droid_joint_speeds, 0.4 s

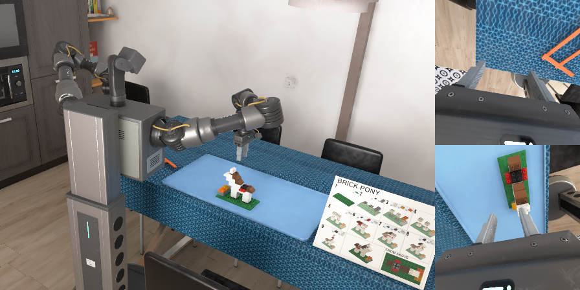R joints 137 64 -130 125 -82 18 65, 394 -436 216, 0 0 -100, -99 17 0, 44. L joints -47 136 40 121 -60 16 149, 449 351 188, 0 0 -100, -17 -99 0, 85. Torso joints 670. Base. Camera -1214 -964 1025, 84 34 -41, 40 -91 7

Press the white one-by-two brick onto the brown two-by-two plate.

[-0.21, -0.17, -0.07, -0.91, 0.03, 0.04, -0.75, 0.60, 0.00, -0.01, 0.00, 0.01, 0.00, -0.01, 0.00, 0.23, 0.001, 0.000, 0.000, 0.000]
